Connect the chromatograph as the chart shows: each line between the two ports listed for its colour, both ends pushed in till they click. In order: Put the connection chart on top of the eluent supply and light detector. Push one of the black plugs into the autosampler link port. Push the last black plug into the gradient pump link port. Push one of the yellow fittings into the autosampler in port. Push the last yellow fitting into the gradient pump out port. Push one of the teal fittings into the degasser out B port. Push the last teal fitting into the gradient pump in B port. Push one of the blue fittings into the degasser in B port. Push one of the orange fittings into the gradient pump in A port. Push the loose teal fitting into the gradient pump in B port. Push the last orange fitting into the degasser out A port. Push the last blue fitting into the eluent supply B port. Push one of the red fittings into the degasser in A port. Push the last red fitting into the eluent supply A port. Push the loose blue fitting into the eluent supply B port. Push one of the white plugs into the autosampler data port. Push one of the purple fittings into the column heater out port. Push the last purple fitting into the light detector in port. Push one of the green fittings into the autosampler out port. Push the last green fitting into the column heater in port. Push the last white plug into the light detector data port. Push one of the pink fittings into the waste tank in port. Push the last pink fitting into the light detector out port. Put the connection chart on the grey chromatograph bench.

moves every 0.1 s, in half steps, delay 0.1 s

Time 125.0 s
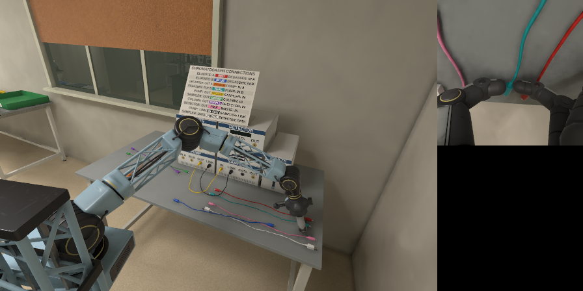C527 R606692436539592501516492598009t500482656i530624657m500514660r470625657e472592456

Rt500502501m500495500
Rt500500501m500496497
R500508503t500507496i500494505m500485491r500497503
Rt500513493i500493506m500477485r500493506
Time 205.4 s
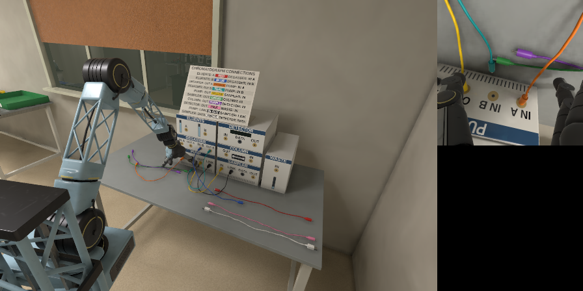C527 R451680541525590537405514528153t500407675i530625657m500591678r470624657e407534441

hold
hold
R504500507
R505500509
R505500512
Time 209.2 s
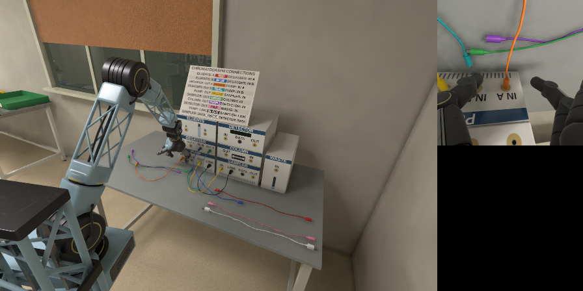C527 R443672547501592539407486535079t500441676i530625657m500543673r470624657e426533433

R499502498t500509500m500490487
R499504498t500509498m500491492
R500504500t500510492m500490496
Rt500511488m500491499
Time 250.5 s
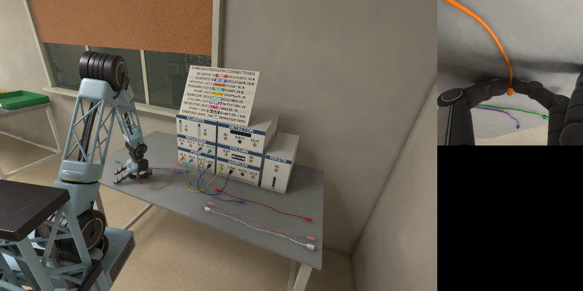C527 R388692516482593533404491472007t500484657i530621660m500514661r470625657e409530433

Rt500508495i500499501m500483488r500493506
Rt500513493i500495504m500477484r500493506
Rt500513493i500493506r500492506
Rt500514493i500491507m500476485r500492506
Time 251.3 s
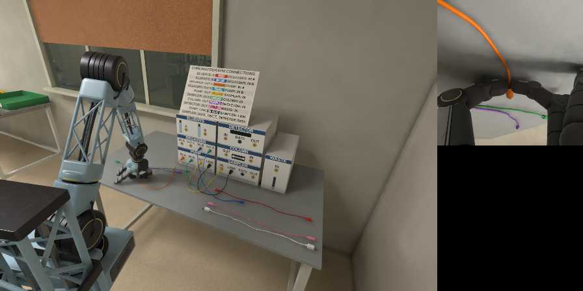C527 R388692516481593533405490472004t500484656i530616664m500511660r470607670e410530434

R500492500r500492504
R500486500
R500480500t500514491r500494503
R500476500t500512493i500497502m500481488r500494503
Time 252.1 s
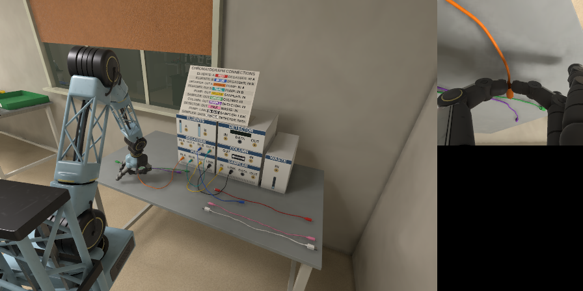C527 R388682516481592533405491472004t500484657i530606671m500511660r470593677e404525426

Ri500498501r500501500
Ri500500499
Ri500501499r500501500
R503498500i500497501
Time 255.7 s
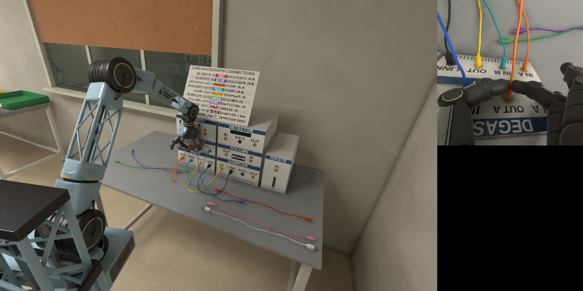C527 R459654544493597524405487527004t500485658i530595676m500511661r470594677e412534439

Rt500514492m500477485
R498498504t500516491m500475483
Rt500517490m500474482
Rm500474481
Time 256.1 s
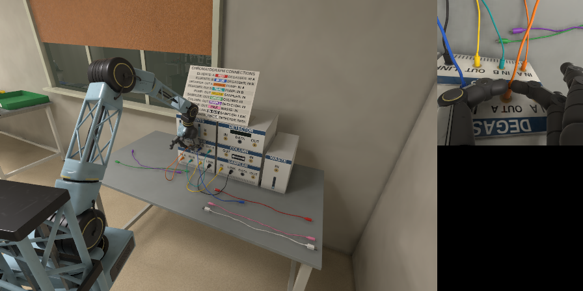C527 R458654544493597524405487527003t500484658i530595676m500511661r470594677e412534439

Rm500473481
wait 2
R498498504
hold
R501498507
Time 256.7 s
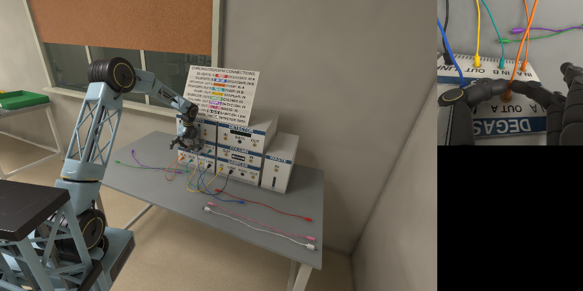C527 R458654544493597524405487527003t500484659i530595676m500510661r470594677e412534439

R501498510
R502498511
R503498513
R503498513
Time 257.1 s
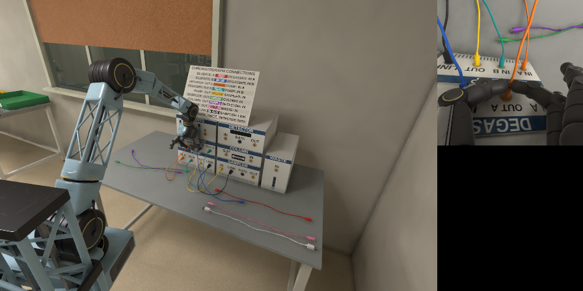C527 R459654545493597524405487527003t500484659i530595676m500510661r470594677e412535440

R502498511
R502498511
hold
hold
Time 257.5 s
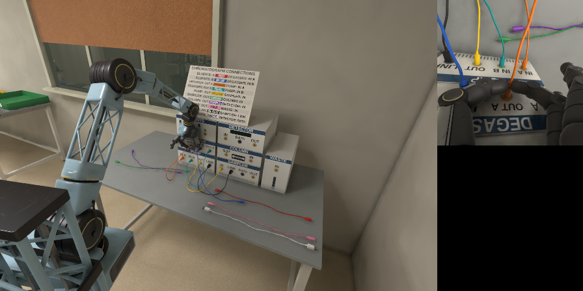C527 R459654545493597523405487527003t500484659i530595676m500510661r470594677e412535440

R501498507i500501499m500474481r500501499
R500498503t500511493i500510495m500484488r500511494
Rt500500498i500517491m500499496r500517491
Rt500495499i500522486m500508499r500522487
Rt500494499i500519487m500510499r500518487
Rt500494500i500514489m500509500r500512490
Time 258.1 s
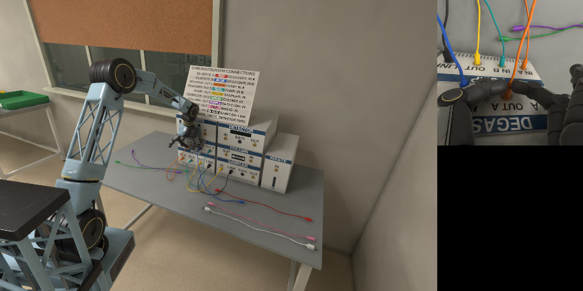C527 R459653546493597524405487527009t500482658i530614665m500514659r470615665e412535440

R498494494t500497500m500504500r500505496
R495486488r500503497
R491476481i500505496m500499501r500503497
R488468474i500505496r500505496
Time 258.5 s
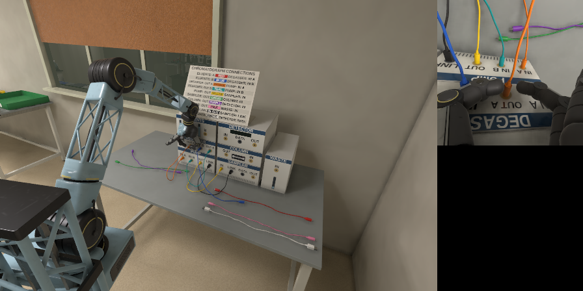C527 R458652544493597524404487527019t500478657i530621661m500520660r470618662e412533437

R484462461500506500500r500507494
R484460445500512500500
R489456427502518499500r500505496
R499456408502524499500
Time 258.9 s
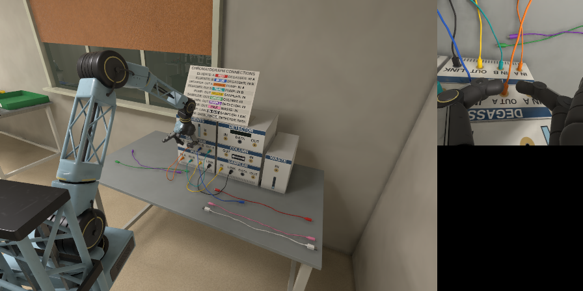C527 R455644535495597525406487532019t500478657i530624658m500519660r470623659e407525425

R514464392502530499500r500501499
R530478386502536496500
R547494387502540496500
R561506391502544496500
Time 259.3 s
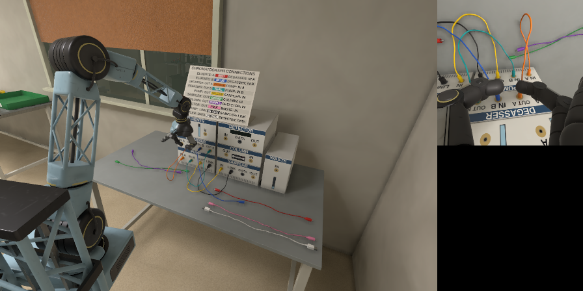C527 R460637512503596528416487553018t500478657i530624658m500519660r470625657e404516405

R575518400502546496500
R578526407500546494500
R584534413500548494500e499498496
R589542419499550493500
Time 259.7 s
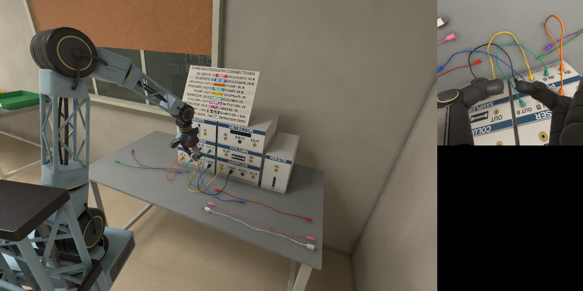C527 R475642491515595527438488577018t500478657i530624658m500519660r470625657e404514397

R591546428499548493500
R595550433499548493500
R598554438499548493500
R600560447498546491500
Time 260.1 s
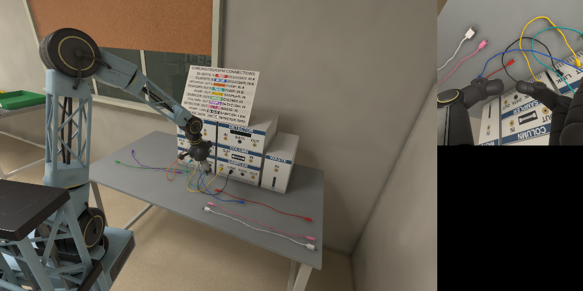C527 R495651476527594520469489594018t500478657i530624658m500519660r470625657e407516406

R602562456498544491500
R604566464499542493500
R599568480498536494500e546560604
R593568493498530494500e547566602
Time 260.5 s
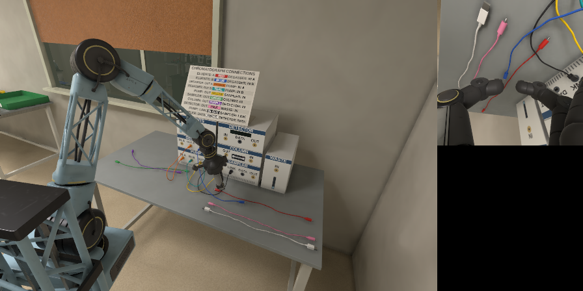C527 R517665467535593510499490600018t500478657i530624658m500519660r470625657e415526425

R576560511498524494500
R559550522499518496500
R542536530500512497500
R528526529500508497500
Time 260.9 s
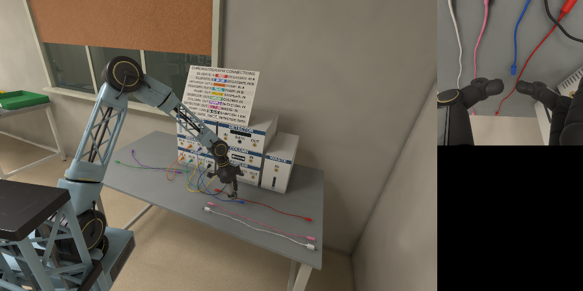C527 R531676469538593502516491598018t500478657i530624658m500519660r470625657e423538441

R513514518
hold
hold
hold
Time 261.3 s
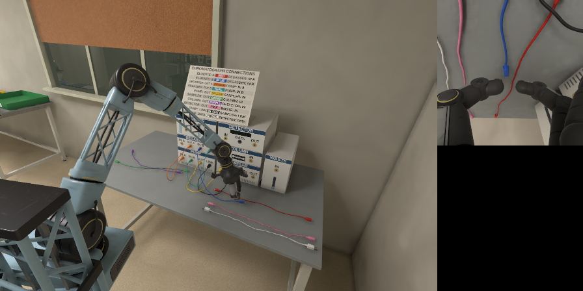C527 R534679472539592501518491598018t500478657i530624658m500519660r470625657e423540444

R503520497500496500500
R505538493500494500500
R506552492501494502500
R503552495501494502500
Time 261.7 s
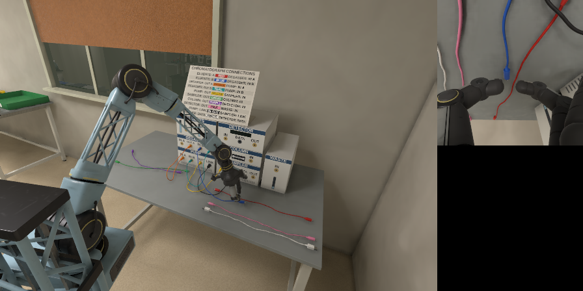C527 R535684471539592502515492598018t500478657i530624658m500519660r470625657e429542444

R503544495
R502532499
R499516498
Rt500500502
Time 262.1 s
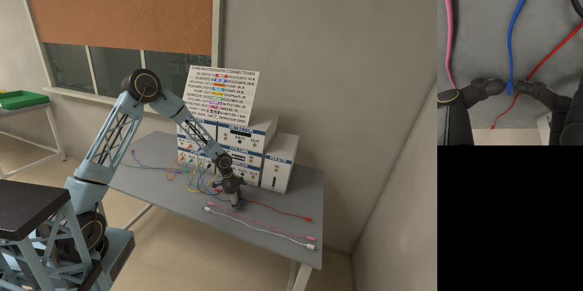C527 R535692470538592503513491599017t500479656i530624658m500519660r470625657e433544445

hold
Rt500499503
Rt500499503i500501499m500498500
Rt500503503m500495500
Rt500503502m500495500
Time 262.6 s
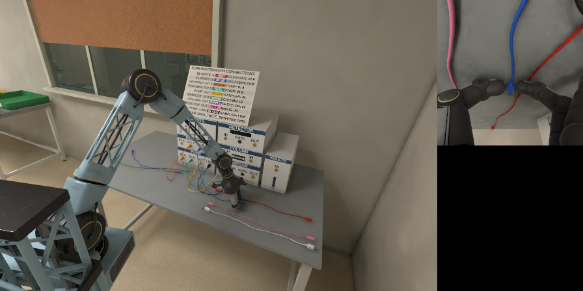C527 R535692470538592503513492599014t500480656i530623659m500517660r470625657e433544445

Rm500495500
Rt500502502m500495500
R500500503t500498502m500495500
R500492503t500502499i500500499m500491495r500498502
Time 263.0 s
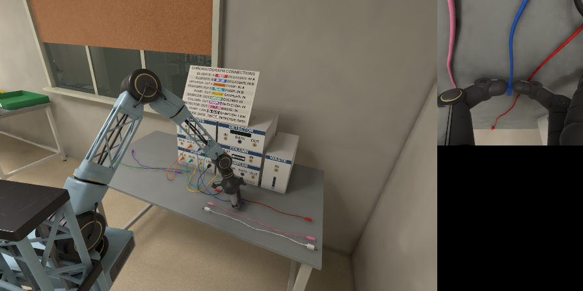C527 R535692470538592503513492599007t500483657i530623659m500513661r470625657e433544445

R500486503t500509495i500497503m500483489r500494505
R501478502t500513492i500494505m500481486r500493506
R500472500t500510494i500492506m500487491r500492506
R500470500t500506498i500491506m500492497r500492506
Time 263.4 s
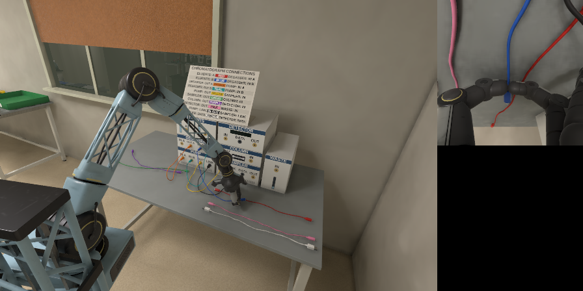C527 R535688471538592503513491599000t500485656i530616664m500507657r470618663e431542443

R500464500i500492506r500492506
R500462500t500506498i500492505r500492505e478486493
R500474500t500507497i500493504m500490495r500492505
Ri500497502r500492505
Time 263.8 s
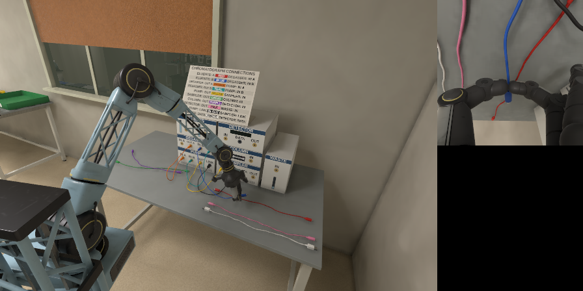C527 R535681471538592504513491599000t500485657i530605672m500507659r470607670e427539442

Rt500508497i500496502r500492505
Rt500508496r500493504
R497496500500498500500i500498501r500496502
R487480498500494500500i500497501m500489494
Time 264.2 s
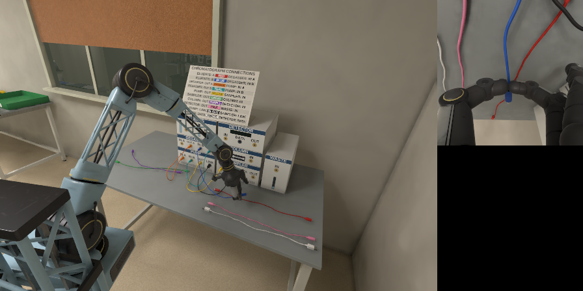C527 R535681471538592503513491599000t500486658i530601674m500507659r470599675e427539441

R475458496501488502500r500499500
R459434496503478503500i500497501r500498500
R449418497501468504500t500509495i500496501m500488493r500498501
R438410502500458506500t500510494i500496502m500485491r500497501e462436403
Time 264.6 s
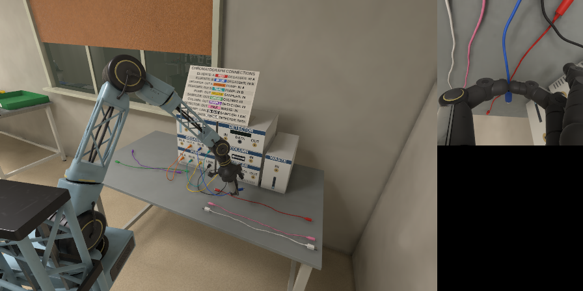C527 R527668470536593510498490599000t500486658i530597675m500507659r470597675e422529428

R431410510499452508500t500513493m500482489e464442398
R423414522499446508500t500514491m500479486e471452400
R417416533498440510500t500515490m500478485
R409422545498436510500t500516490m500477484
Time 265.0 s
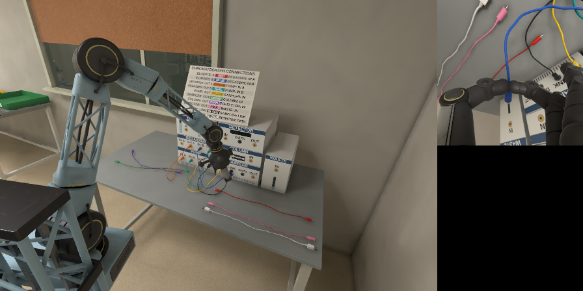C527 R511650474525594521460490591000t500486658i530595677m500507659r470594676e415518407

R409430554498434513500i500500499m500476484r500501500
R409436563496434511500t500516489m500476483
R413440574495436510500t500517489
R421450585495440510500i500501500m500475483r500499500
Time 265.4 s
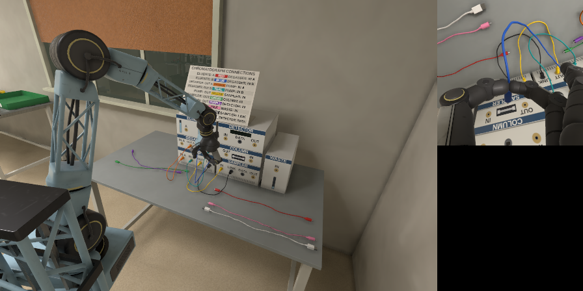C527 R491636487508596526423489563000t500486658i530594676m500507659r470596676e412515398

R433462599495444510500
R452480612495450507500
R468494618497458505500m500475482
R483504611497472505500i500499500e525538587
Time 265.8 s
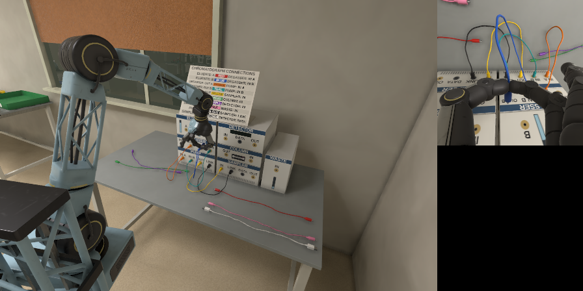C527 R480630509495597523406488532000t500486659i530595676m500507660r470594676e416519410

R492508594500486503500e518536575
R495506573e511526555
R498504552
R499504530
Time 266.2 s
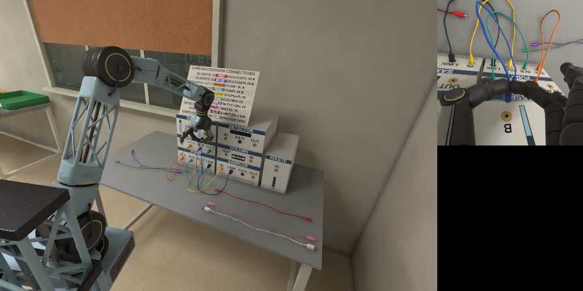C527 R479631525492597521404487526000t500486659i530594676m500507660r470594676e419525423

R499502511m500476483
Rt500515490i500499501m500478485r500499500
Rt500512493i500497502m500483490r500497501
Rt500509495m500487493
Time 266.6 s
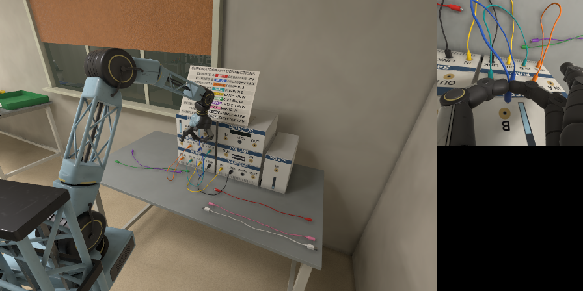C527 R479631526492597522405487526000t500486659i530593677m500507660r470593676e419526424

Ri500499500r500499501
R505496506i500501499r500501500
R513488518
R515488524500500503500
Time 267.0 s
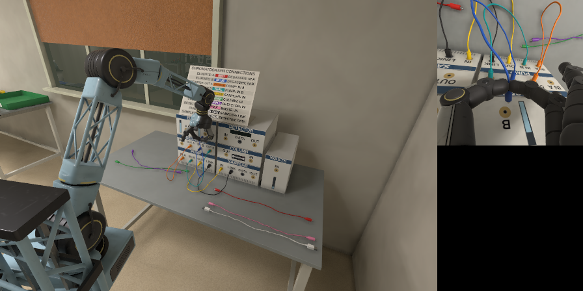C527 R480630528493597522405487527000t500486659i530593677m500507660r470593677e420527425

R511496519
R508502515
R503504513
R501500510
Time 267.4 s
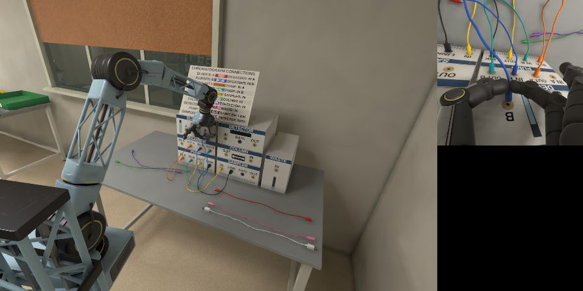C527 R482630532491597522405485527000t500486659i530593677m500507660r470593677e422529428

R498496507t500508495i500502499m500489493r500502499
R494492508t500506497i500506497m500493496r500506497
R494490508t500505497i500512494m500494497r500512494
R495492507i500514493r500514492
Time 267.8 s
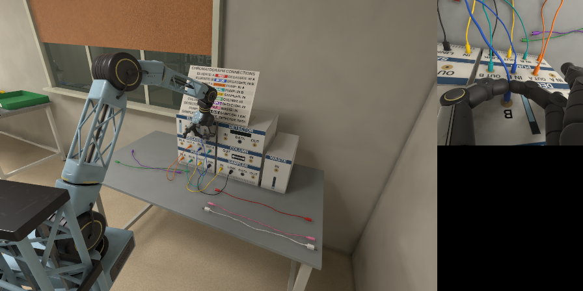C527 R481629532491597522405485527000t500486659i530599674m500507661r470599674e421529428

R498496507i500513493r500513493
Ri500510494r500510494
Ri500507496r500507496
Ri500505497r500505497
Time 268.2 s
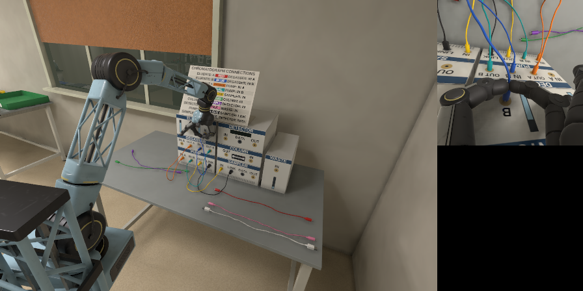C527 R481629533491597522405485527000t500486659i530614666m500507661r470613666e421529428

Ri500502498r500503498
Ri500502498
R498498504i500501499r500501499
R500496503
hold
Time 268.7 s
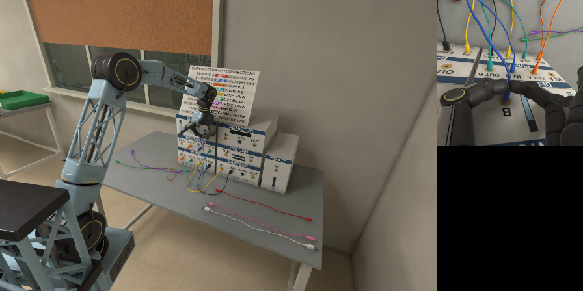C527 R481629533491597522405485527000t500486659i530617663m500507661r470616664e421529428

R502496509
R502498511
R503498513
R503498513
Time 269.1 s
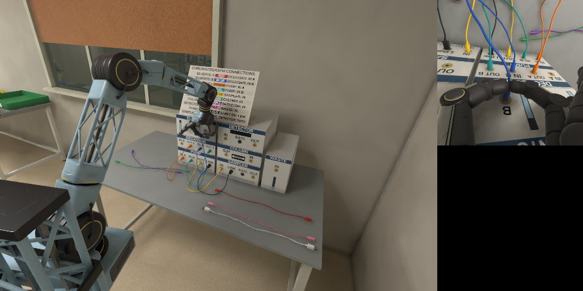C527 R481628533491597522405485527000t500486659i530617664m500507661r470617663e422529429

R503498513
R502500511502498499500
hold
R502500511
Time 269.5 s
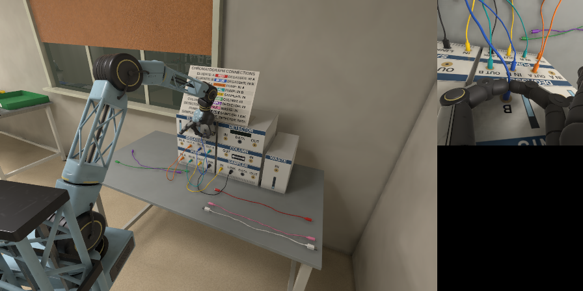C527 R481628534491597522405485527000t500486659i530617664m500507661r470617663e422530429

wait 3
Re491506514
hold
Re483508520
hold
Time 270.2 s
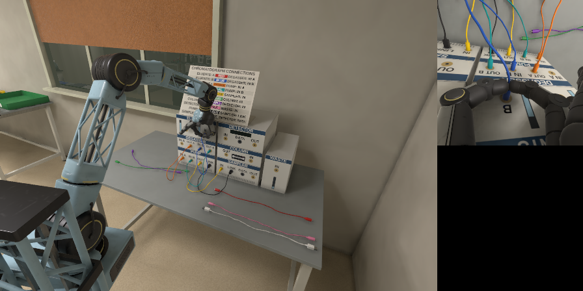C527 R481628534491597522405485527000t500486659i530617664m500507661r470617663e419530431

R499500508t500503497i500502499m500497497r500501499
R500500503t500498498i500505496m500504498r500505496
Rt500493500i500507494m500510500r500507494
Rt500492500m500511500r500506495
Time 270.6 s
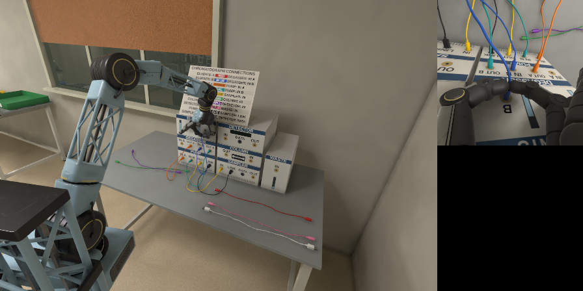C527 R481628534492597522405486527001t500485658i530620661m500509659r470620661e418530431

R501498502t500492501
Rt500493500i500505496m500504500
R500494497t500496500r500501499
R495488491t500499500i500502498
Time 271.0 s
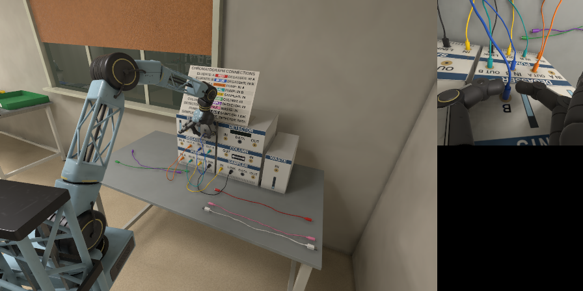C527 R481628534492597522405486526019t500477658i530623658m500519660r470624657e418530431

R491476481t500501500
R488470474t500502500
R478480463
R465498451
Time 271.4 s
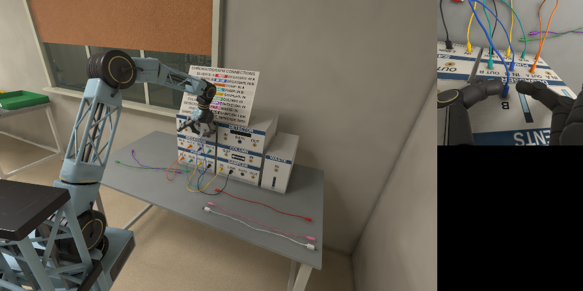C527 R479623530492597523404486526018t500478658i530624657m500519660r470625657e416526425

R452512436
R441520421
R436542421
R438566432500500500500
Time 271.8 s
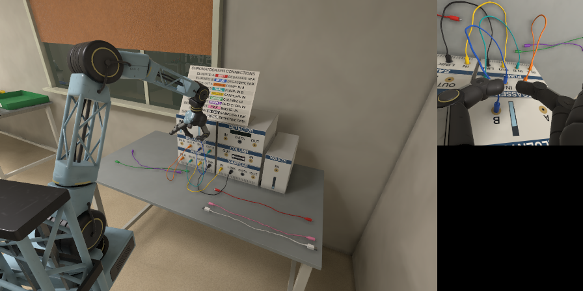C527 R468627515492597523404486526018t500479658i530624657m500519660r470625657e410519411

R449590454502500499500
R459602472
R470612489503500500500
R477616504507502499500
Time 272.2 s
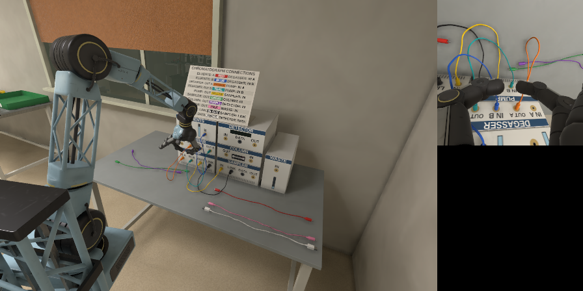C527 R458646507492597524404486526018t500479658i530624657m500519660r470625657e409518410

R493606525513502497500e518526556
R509594550517502495500
R532572573523504493500
R550548584527504492500
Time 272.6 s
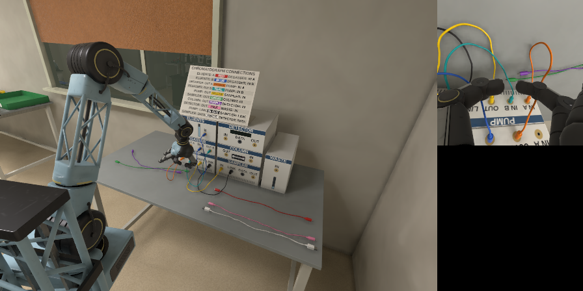C527 R458668514495594533405486526018t500479658i530624657m500519660r470625657e415525423

R557524577530504492500
R557514565529504493500e572522509
R548508543523504493500
R535502531517502495500
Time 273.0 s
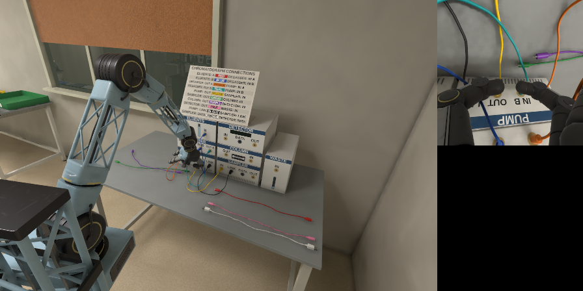C527 R469674529501587550405486526018t500479658i530624657m500519660r470625657e428530427

R523498517511502498500
hold
hold
hold
